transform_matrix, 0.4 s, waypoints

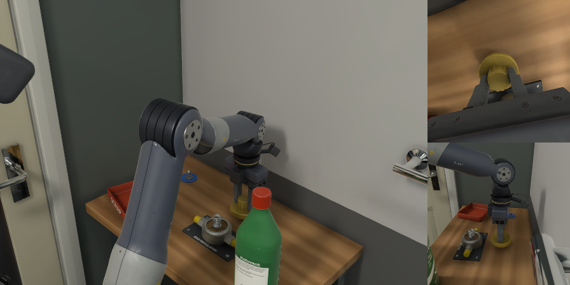R 547 27 56, 0 0 -100, -18 -98 0, 36. Camera -360 -497 809, 72 50 -48, 57 -82 1
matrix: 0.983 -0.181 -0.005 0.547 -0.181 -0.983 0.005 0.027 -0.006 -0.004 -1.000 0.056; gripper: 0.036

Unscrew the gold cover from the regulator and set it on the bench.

matrix: 0.982 -0.190 -0.004 0.547 -0.190 -0.982 0.005 0.026 -0.005 -0.004 -1.000 0.042; gripper: 0.000
